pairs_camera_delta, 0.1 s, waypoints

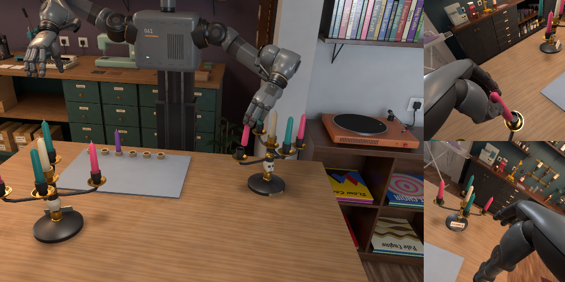R -544 -236 1120, 8 95 29, -18 30 -94, 96, tips 17 -13 122, 29 106 123, 6 107 125, -18 107 121. L 121 -66 1068, -37 78 50, 33 -39 86, 10, tips 17 -32 123, 25 -60 124, 6 -57 124, -14 -43 56. Camera 1557, 3 -90 -44

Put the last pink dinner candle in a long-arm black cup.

R: position x=+0 y=+0 z=+1 | L: position x=-15 y=+6 z=+9 rotation rx=-3.7 ry=+1.5 rz=-4.3 grip=-10 thumb thumb_x=+1 thumb_y=-12 thumb_z=-3 index index_x=+0 index_y=+6 index_z=-2 middle middle_x=+0 middle_y=+7 middle_z=-4 ring ring_x=+0 ring_y=+0 ring_z=+0
